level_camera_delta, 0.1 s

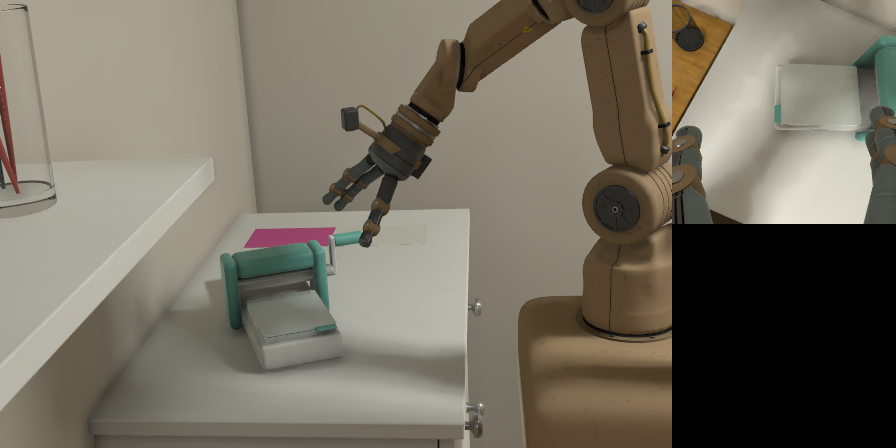R -7 370 1147, -62 78 -10, -29 -11 95, 106, tips 0 -64 122, 10 63 123, -10 63 123. Camera 564, -2 31 95, 100 7 0

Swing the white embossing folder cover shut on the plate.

done
